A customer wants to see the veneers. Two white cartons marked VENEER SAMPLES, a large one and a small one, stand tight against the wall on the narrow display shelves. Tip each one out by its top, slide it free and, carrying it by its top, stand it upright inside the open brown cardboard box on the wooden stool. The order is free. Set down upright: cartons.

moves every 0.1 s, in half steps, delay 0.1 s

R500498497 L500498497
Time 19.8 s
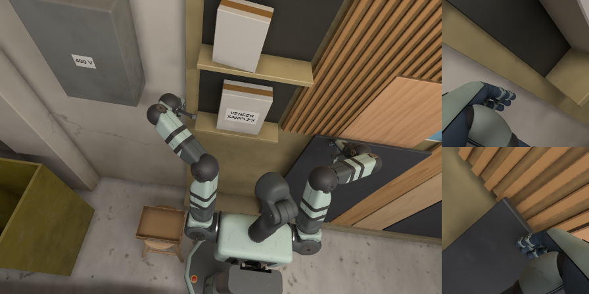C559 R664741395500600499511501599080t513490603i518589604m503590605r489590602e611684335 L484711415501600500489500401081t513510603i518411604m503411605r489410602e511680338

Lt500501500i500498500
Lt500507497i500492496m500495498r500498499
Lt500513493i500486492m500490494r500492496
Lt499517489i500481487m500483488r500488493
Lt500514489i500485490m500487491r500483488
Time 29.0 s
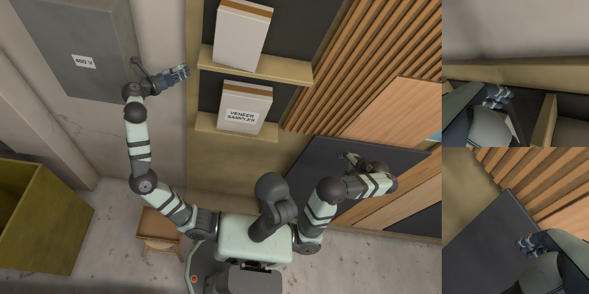C559 R668735375499600499507501600080t513490603i518589604m503590605r489590602e613679324 L490652420587466536501428430081t513515601i518406602m503406603r490405600e463696332

L506482488532500524500
L506484488530498525500
L505482489529498526500
L506482488529498526500
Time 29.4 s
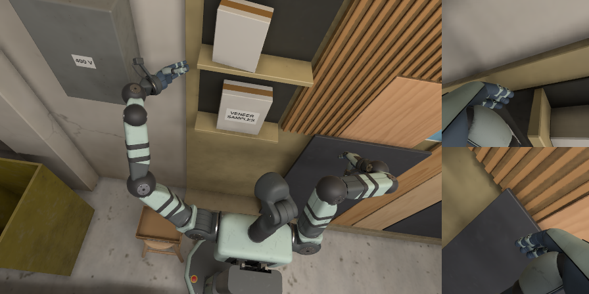C559 R668735375499600499507501600080t513490603i518589604m503590605r489590602e613679324 L491649418592474530512447416081t513515601i518406602m503406603r490405600e461696330

L508482487529496526500
L509482489528494524500
L509484489528494524500
L512484489527494527500
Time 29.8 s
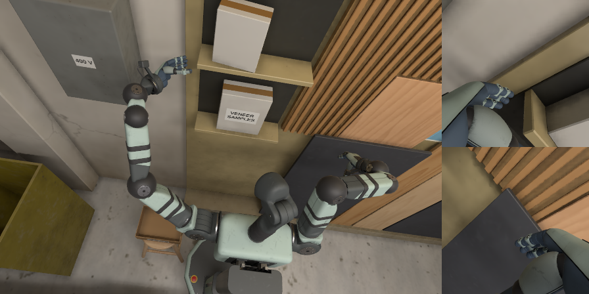C559 R668735375499600499507501600080t513490603i518589604m503590605r489590602e613679324 L492646416595486529523468408081t513515601i518406602m503406603r490405600e462695329

L512482489527492527500
L512482489527492527500
L512482486526492528500
L512482486526492528500
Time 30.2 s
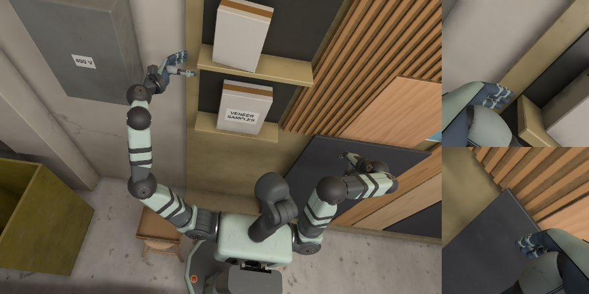C559 R668735375499600499507501600080t513490603i518589604m503590605r489590602e613679324 L494643414595499532532493406081t513515601i518406602m503406603r490405600e463695328

L515480487526492528500
L515482487523490528500
L517482485523490528500
L518482484524492530500
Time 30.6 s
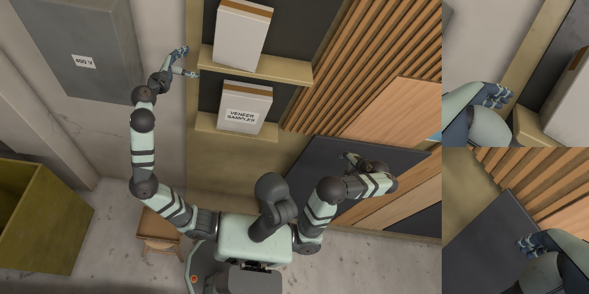C559 R668735375499600499507501600080t513490603i518589604m503590605r489590602e613679324 L496640412591512540538516409081t513515601i518406602m503406603r490405600e464693328

L520480483522492531500
L520480483522490531500
L521480482522490531500
L523480481522490531500
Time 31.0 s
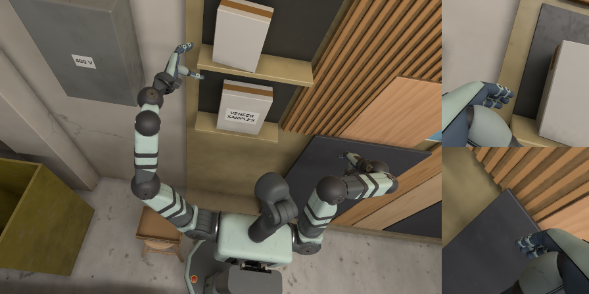C559 R668735375499600499507501600080t513490603i518589604m503590605r489590602e613679324 L500636410584524549537540416081t513515601i518406602m503406603r490405600e466692327

L526480481522490531500
L527482483522490531500
L528482484520490530500
L531482485518490531500
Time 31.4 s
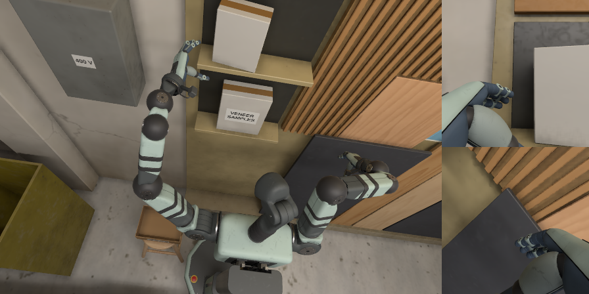C559 R668735375499600499507501600080t513490603i518589604m503590605r489590602e613679324 L504633407573534559532560427081t513515601i518406602m503406603r490405600e468690327

L537482486519492533500
L539482486519490533500
L542482487516490533500
L543484488515490534500
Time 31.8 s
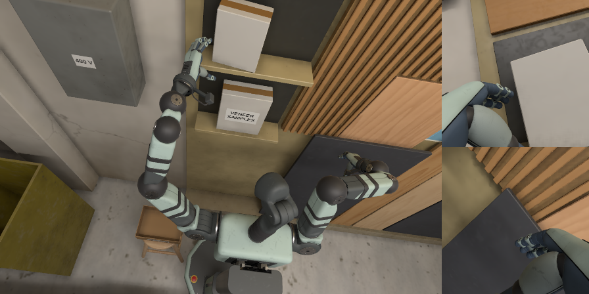C559 R668735375499600499507501600080t513490603i518589604m503590605r489590602e613679324 L511629405560541569520576438081t513515601i518406602m503406603r490405600e472687326

L546486489515490534500e537482507
L549488489513490535500e542482507
L551488492510488535500e548478502
L553488491510488535500e553476498
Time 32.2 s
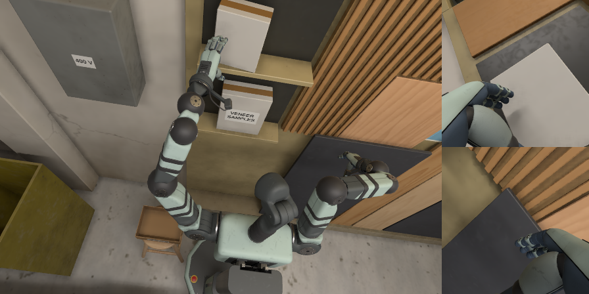C559 R668735375499600499507501600080t513490603i518589604m503590605r489590602e613679324 L521627404543547577504584446081t513515601i518406602m503406603r490405600e480683327

L549490492508490531500e552482500
L540494493506490525500e546486499
L528496494506492518500e534490500
L516496495504496512500e524494500
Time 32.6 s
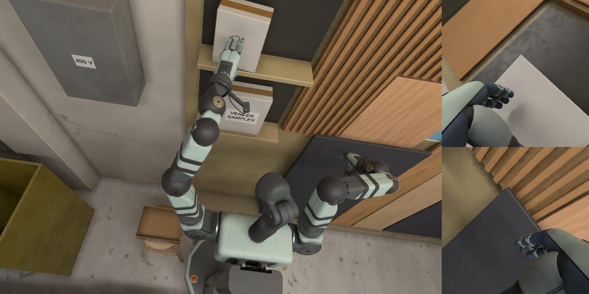C559 R669735375499600499507501600080t513490603i518589604m503590605r489590602e613679324 L530625403526550582490586451081t513515601i518406602m503406603r490405600e490679326

L508496497502498506500e514496499
Le506498501
L499500496501500502500
hold
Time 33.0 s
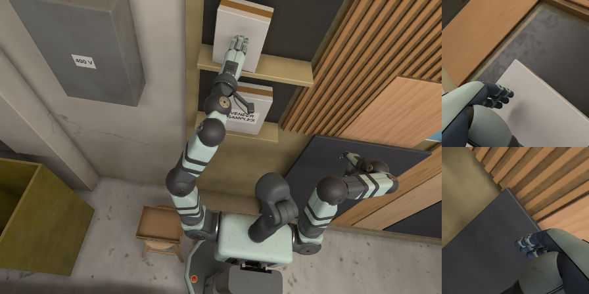C559 R668735375499600499507501600080t513490603i518589604m503590605r489590602e613679323 L531625403523550584487587452081t513515601i518406602m503406603r490405600e493678326

hold
L499498498
hold
hold
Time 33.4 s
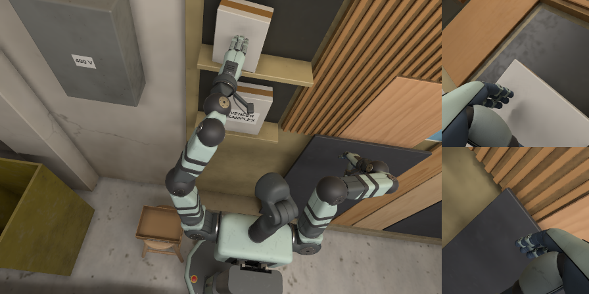C559 R668735375499600499507501600080t513490603i518589604m503590605r489590602e613679323 L531625403523550584487587452081t513515601i518406602m503406603r490405600e493678326

R499498496
hold
hold
hold
R499494498 L499494496e501496502
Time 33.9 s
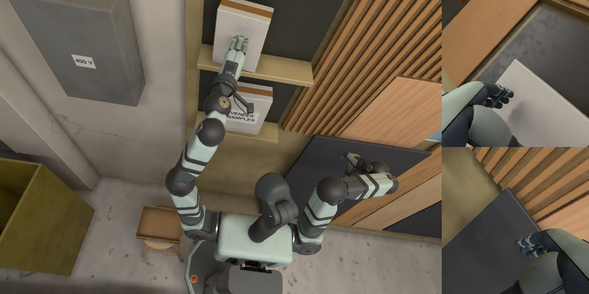C559 R668735374499600499507501600080t513490603i518589604m503590605r489590602e613679323 L531625403523550584487587452081t513515601i518406602m503406603r490405600e493678326

R499482498e498484504 L499482496e501484502
R500466497e500468503 L500468497e501468502
R500452497e500458500 L499454496e510456500
R499446496e500456497 L499446496e520452498
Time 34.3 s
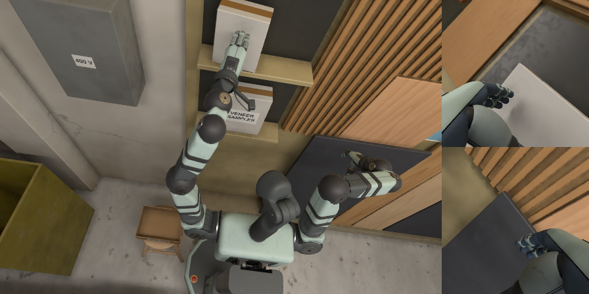C559 R668731374499600499507501600080t513490603i518589604m503590605r489590602e613676323 L531621403523550584486587452081t513515601i518406602m503406603r490405600e494675326

R499450496e502458499 L499448496e516454498
R500456497e500458500 L500454497e506458501
R499460498e500458503 L498460497e497460502
R497460500e500460503 L496462498e497460502
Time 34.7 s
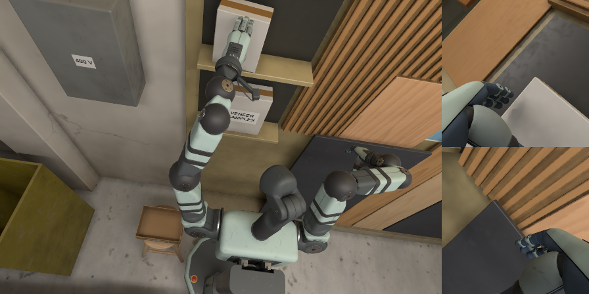C559 R669721374499600499507501600080t513490603i518589604m503590605r489590602e613666323 L531611403523550584486587452081t513515601i518406602m503406603r490405600e497665325

R499464498e500460503 L496464498e490462503
R499476498e499466506 L498474497e478468504
Re499482506 L499490496
hold
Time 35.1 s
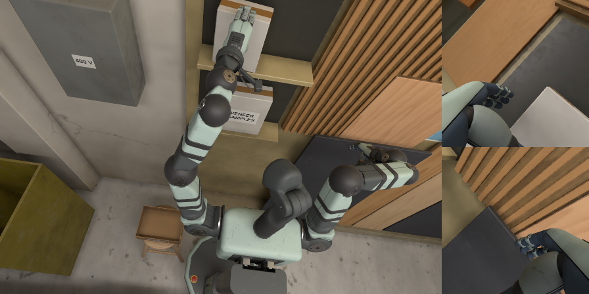C559 R668714374499600499507501600080t513490603i518589604m503590605r489590602e613658323 L531604403523550584487587452081t513515601i518406602m503406603r490405600e494657326

hold
hold
hold
R499498496 L503500510
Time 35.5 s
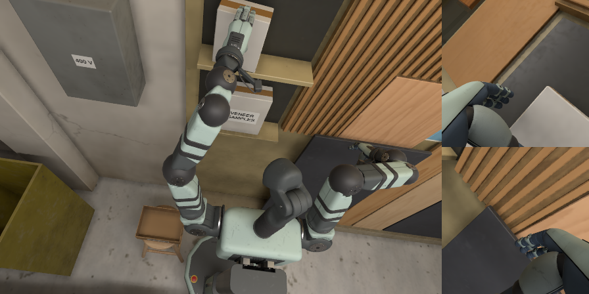C559 R668714375499600499507501600080t513490603i518589604m503590605r489590602e613658324 L531604403523550584487587452081t513515601i518406602m503406603r490405600e493657326

L503504525
L505508541
L507510547
L509514550
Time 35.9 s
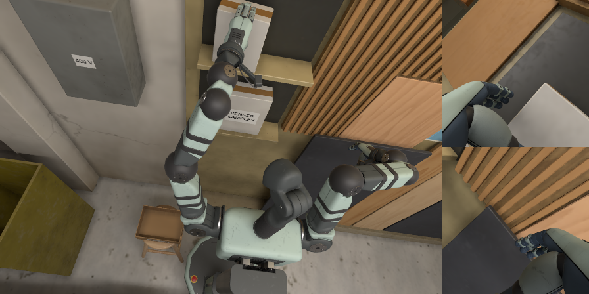C559 R668714374499600499507501600080t513490603i518589604m503590605r489590602e613658324 L532605408523550584487587452081t513515601i518406602m503406603r490405600e494658329

R500498497 L507514544
L505520531
L502526516
L499522506
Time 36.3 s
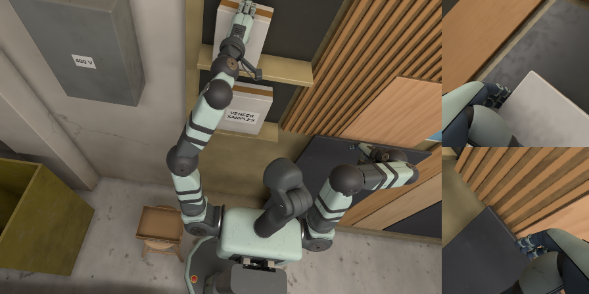C559 R669714374499600499507501600080t513490603i518589604m503590605r489590602e613658323 L534609419523550583486586452081t513515601i518406602m503406603r490405600e494659334

L497516502
L499512498502498499500
L498508494504498499500
L496504488508500497500i500503501m500504500e469514508
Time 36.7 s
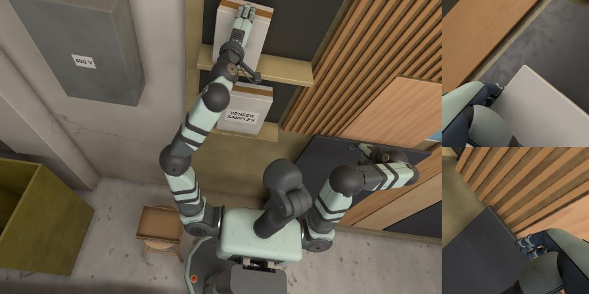C559 R668714374499600499507501600080t513490603i518589604m503590605r489590602e613658323 L534612419523548585487588453081t513515601i518404601m503403602r489404599e489661335

L492502479512500496500i500504502m500505501r500502500e458520511
L488504467518500494500i500505501e448526510
L486504461521500495500i500505502m500506502r500503501e445532505
L486508461524500495500i500506502
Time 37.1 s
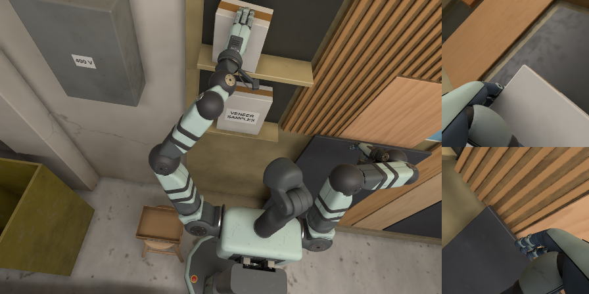C559 R669714374499600499507501600080t513490603i518589604m503590605r489590602e613658323 L533612415524538589490593463081t513515601i518404600m503403602r489404599e481664337

L489510464523500494500m500506502e449534508
L488514467523500494500i500506502m500506501e453538514
L490516470523500494500m500506501
L491516474519500496500i500505502
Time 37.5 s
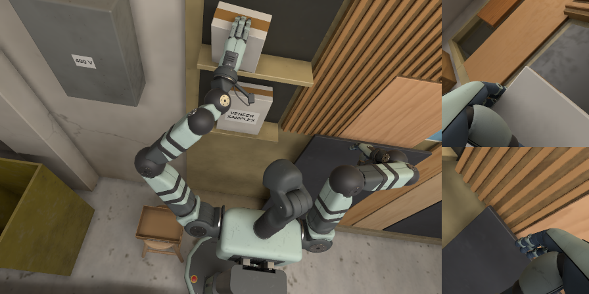C559 R668714374499600499507501600080t513490603i518589604m503590605r489590602e613658323 L531613407526520595495598481081t513515601i518406601m504405603r489406600e470671338

L492514479515500497500
L495512489508500497500m499506501
L499508498502500499500i499505502
Lm499506502
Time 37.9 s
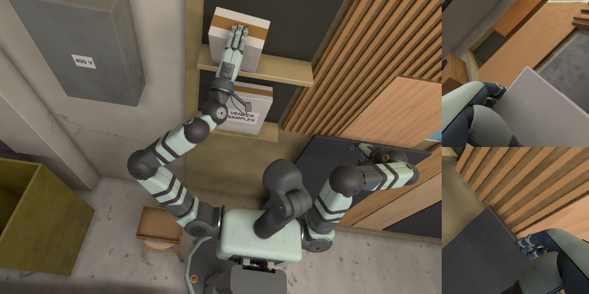C559 R668714374499600499507501600080t513490603i518589604m503590605r489590602e613658324 L530614402526509596498600491081t513514601i518406601m504405602r489406600e464676338

hold
L498504504
L498498497i500505502
L495488489t500501499
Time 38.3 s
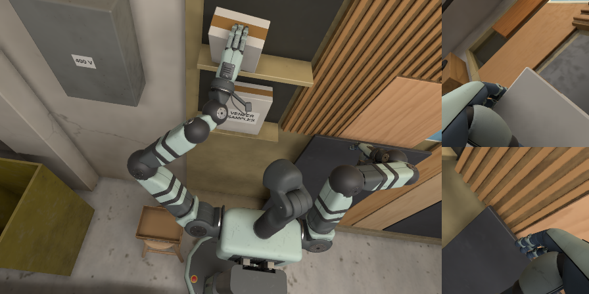C559 R668714374499600499507501600080t513490603i518589604m503590605r489590602e613658324 L530614402526510596498600491081t513514601i518406602m503406603r489406600e464677338

L491478484491498501500r500499500e515486497
L489472481482500506500e528474497
L490474483476500508500i500497499m500498499e536466491
L494476485473500507500m501496499
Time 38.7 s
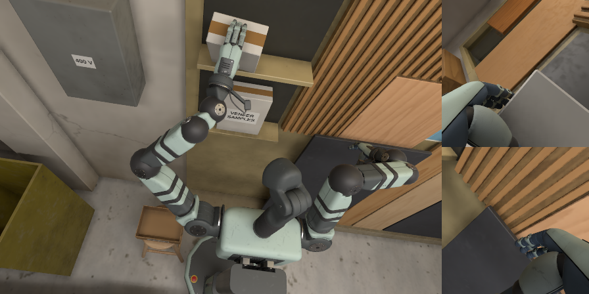C559 R668714375499600499507501600080t513490603i518589604m503590605r489590602e613658323 L528610400526519595495598482081t513515601i518411603m503411604r489406600e467674337

L497482490473500507500i500496499m501496499
L497484492475500506500t500499501i500498499
L498492497481500504500t500498501
L500496500486500505500
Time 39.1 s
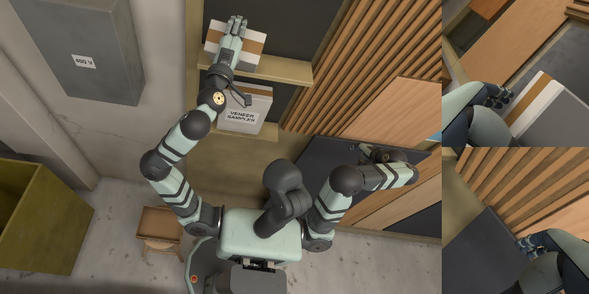C559 R668714374499600499507501600080t513490603i518589604m503590605r489590602e613658323 L527607398525537589490593464081t513517600i518407602m504406603r489405600e476666333

L501500504484498505500t500497501
L502502506477498506500
L505504506475500506500
L506504505477500506500
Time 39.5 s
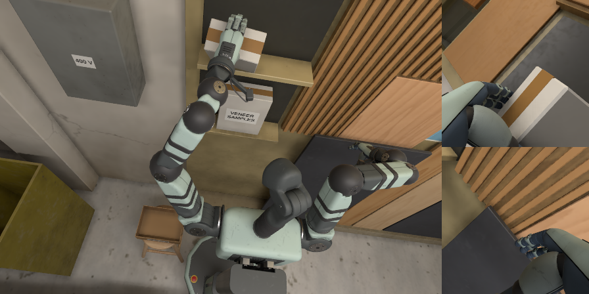C559 R668714374499600499507501600080t513490603i518589604m503590605r489590602e613658323 L527608400523550583487586451081t513515601i518406602m504406603r489405600e484661330

L502502503488500504500
hold
hold
Li500502501m500502501r500503501
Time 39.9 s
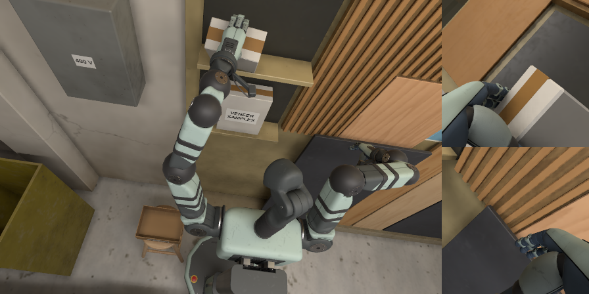C559 R669714374499600499507501600080t513490603i518589604m503590605r489590602e613658323 L528609401522557579485582445081t513515601i518406602m504406603r489405600e492658328

Lt501500500i500505503m500505502r500506502
Li500508504m500508502r500509502
Li500500499m500510501r500510501
Lt499500500i500499499m500511500r500511500
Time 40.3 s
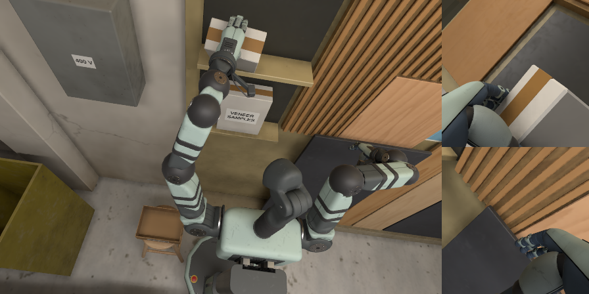C559 R668714374499600499507501600080t513490603i518589604m503590605r489590602e613658323 L527609400522557579485582445081t513515601i518408603m504413605r489413602e492658328

Lt499495502i500504502m500501501r500502500
Lt499482504i500512504m500501501r500500501
L500500497t500470504i499519505m500505501r500499500
Lt501469503i499521505m500508500r500507501
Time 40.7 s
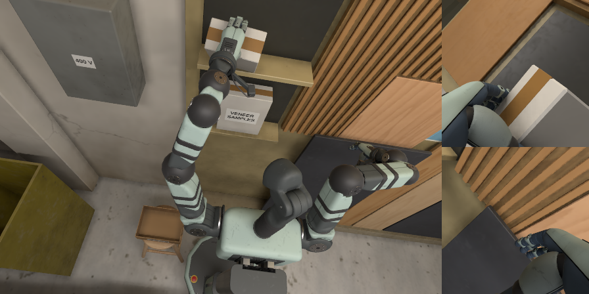C559 R668714374499600499507501600080t513490603i518589604m503590605r489590602e613658323 L527609401522557579485582445081t513510603i518410604m504418606r489417602e492658328

Lt501469503i499525504m500513499r500508501
Lt501464503i500527503r500508501
Lm500510499
Li500522502
L499498496498500501500
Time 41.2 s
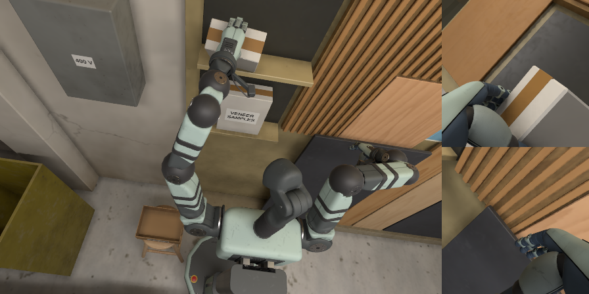C559 R668714374499600499507501600080t513490603i518589604m503590605r489590602e613658323 L527609401522557579485582445078t513509604i518415605m504421606r489420603e492658328

L498494484
L495490466497500500500
L484486447500502500500
L469486436506506498500e467506492
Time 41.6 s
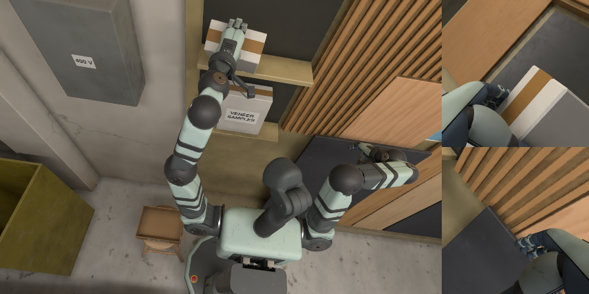C559 R668714375499600499507501600080t513490603i518589604m503590605r489590602e613658323 L527609399522558578485581444078t513508604i518415604m504420606r489419603e494657326

L443488445517512493500e411532517
L416492462526518488500e376558530
L397500474531520488500e371578529
L392510477531520488500e381588527
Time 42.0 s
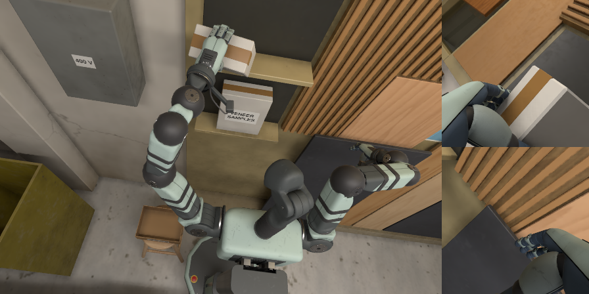C559 R669714374499600500507501600080t513490603i518589604m503590605r489590602e613657323 L517606388530549582484587453078t514508604i518415604m504420606r489419603e479662327

L396524472526514491500e396592516
L401534466521508495500e412588505
L410546464513502498500
L418560468507500500500t500465502i499520502m500512499
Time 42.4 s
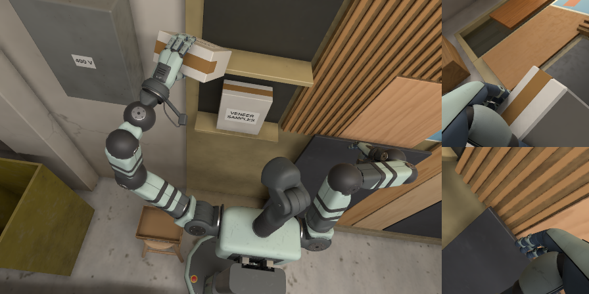C559 R668714375499600499507501600080t513490603i518589604m503590605r489590602e613658324 L492612383541531586486595472078t513509604i518415605m503420606r489419603e457680330

L426572477503498500500
L432584488498498501500
L442590495497498502500
L452596498492500503500
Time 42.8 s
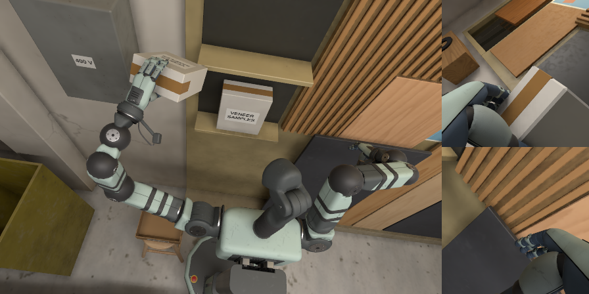C559 R668714374499600499507501600080t513490603i518589604m503590605r489590602e613658323 L476629380540531586486595473078t513509604i517416604m503421606r489420603e444698327

L463598500491500504500
L472600503489500505500
L477602506488500504500
L480602510488500504500t499466502i501518502r501506500
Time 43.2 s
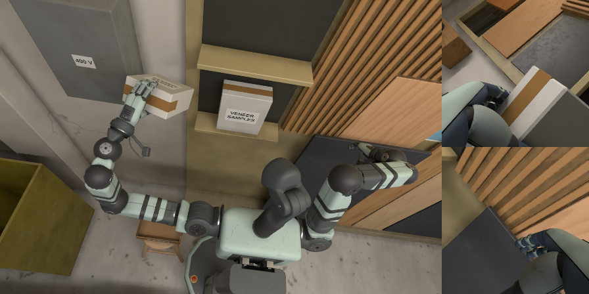C559 R668714374499600499507501600080t513490603i518589604m503590605r489590602e613658324 L469649381539538584484593466078t513509604i517416604m503421606r489420603e438715321

L482604513488500504500
L484606512488502504500
L488606511488502504500
L490604510488500504500e508566453
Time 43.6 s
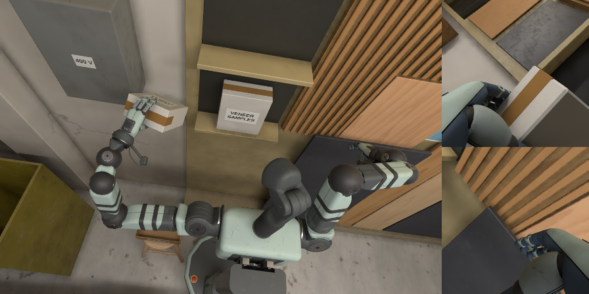C559 R668714374499600499507501600080t513490603i518589604m503590605r489590602e613658324 L464675384538548579481588456078t513509603i518417605m503421606r489420603e436731313

L493604510488498504500
L494604509486500505500
L496606508486500505500
L495606506487498502500
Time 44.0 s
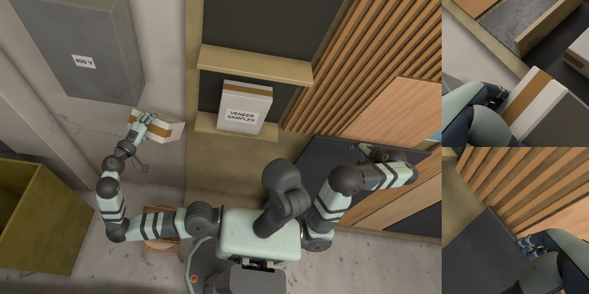C559 R668714374499600499507501600080t513490603i518589604m503590605r489590602e613658323 L462698387536557574478582447078t513509603i518417605m503421606r489420603e439744304

L496608505487498502500
L498606504488498504500
L500606503488498504500
L500606500487498502500
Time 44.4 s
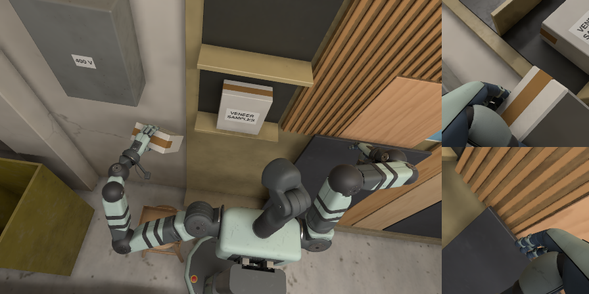C559 R668714374499600499507501600080t513490603i518589604m503590605r489590602e613658323 L461722389533565568477576439078t513509603i518417605m503421606r489420603e443754295

L500606500485498503500
L500606497485498503500
L502608496486498505500t500467503m500511500r501507500e527530473
L504608492488498504500
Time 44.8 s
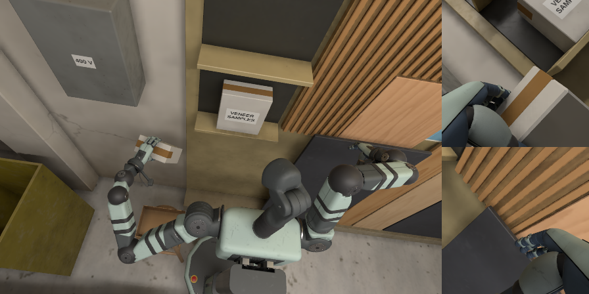C559 R668714374499600499507501600080t513490603i518589604m503590605r489590602e613658323 L460746389531573561477568431078t513509603i518417605m503421606r489420602e448760288

L503606490487498502500
L503608488485496503500
L505606486486496505500
L508604484488496504500e513490463
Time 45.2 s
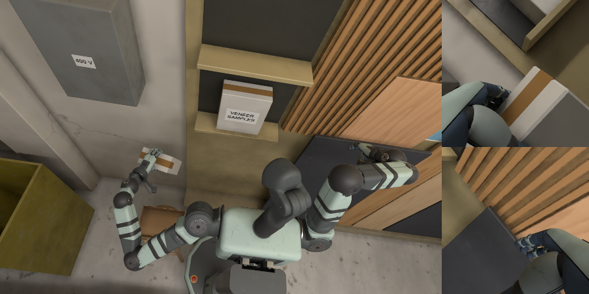C559 R668714374499600499507501600080t513490603i518589604m503590605r489590602e613658324 L461770387528580554477560423078t512509603i518417605m503421606r490420602e454765282

L509604481488496504500e502468459
L508606477486494505500e494458465
L508604474488494504500t501468503i499517502r500508501e492460476
L509602471488494504500e489464485
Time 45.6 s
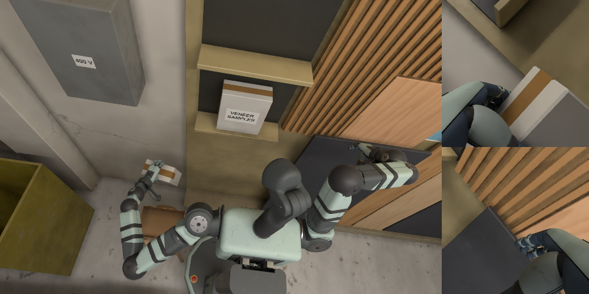C559 R668714374499600499507501600080t513490603i518589604m503590605r489590602e613658324 L462791384524585547477552418078t513509603i518417605m503421606r490420602e455761275

L510602470489492505500e486468495
L511604467489492505500e484474505
L513600466489492505500e482480513
L512600462490492507500e491498514
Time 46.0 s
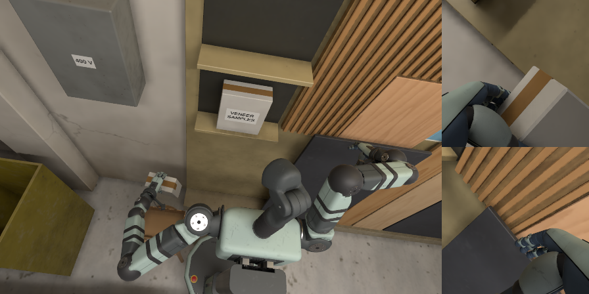C559 R668714374499600499507501600080t513490603i518589604m503590605r489590602e613658324 L464817377519590540481543412078t513509604i517417605m503421606r489420603e452754274

L513600461489490508500e499514513
L512598459489490508500e505526514
L514598458489492508500e507532517
L514596458489492508500e511536515
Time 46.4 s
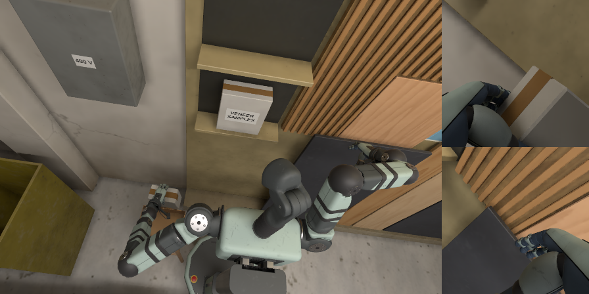C559 R668714374499600499507501600080t513490603i518589604m503590605r489590602e613658324 L466839369512594533485534407078t513509604i517417604m503421606r489420603e451757277

L513584463487492507500e508532519
L509568469490494507500t499468503m501511499r501507500e509528516
L510548476494496505500e507522513
L508534480495496504500e502514513
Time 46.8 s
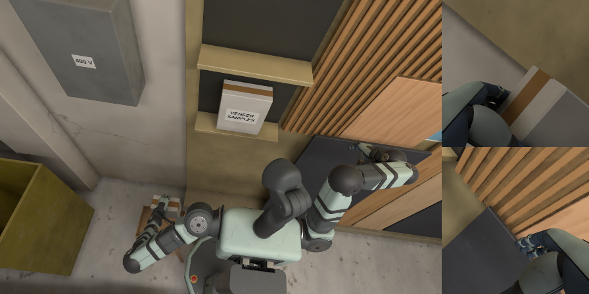C559 R668714374499600499507501600080t513490603i518589604m503590605r489590602e613658324 L468857362506596526487527404078t514509604i517416604m503421606r489420603e453764280

L505514489e500508510
Lt498469503i500516502e498502504
hold
hold
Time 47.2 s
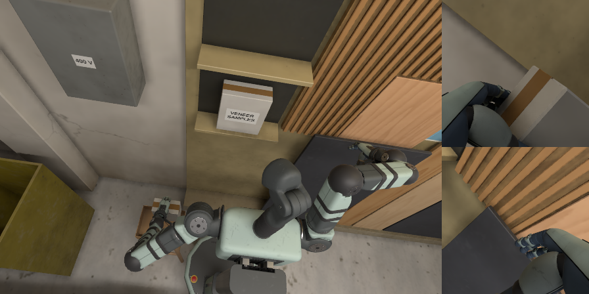C559 R668714374499600499507501600080t513490603i518589604m503590605r489590602e613658324 L469861360505597525489525404078t513509604i517416604m504421606r489420603e454766282

hold
hold
hold
L500494500
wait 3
